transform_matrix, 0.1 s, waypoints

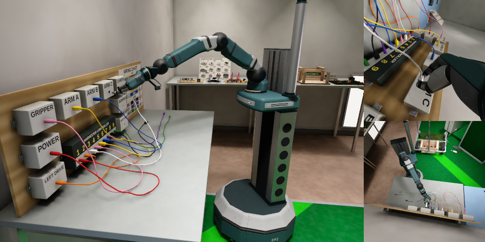R 876 171 266, 79 -40 -46, 45 89 0, 3, tips 16 33 124, 16 59 125, 7 45 63. Base. Camera 871 1351 491, -23 -92 -31, -97 25 -1
matrix: -0.410 0.448 0.794 0.876 0.206 0.894 -0.398 0.171 -0.888 0.000 -0.459 0.266; gripper: 0.003; thumb: 0.016 0.033 0.124; index: 0.016 0.059 0.125; middle: 0.007 0.045 0.063
base: 0.000 0.000 0.000

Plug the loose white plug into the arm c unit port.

matrix: -0.407 0.450 0.795 0.883 0.207 0.893 -0.400 0.168 -0.890 0.002 -0.457 0.269; gripper: 0.000; thumb: 0.017 0.050 0.118; index: 0.019 0.042 0.118
base: 0.000 0.000 -0.001
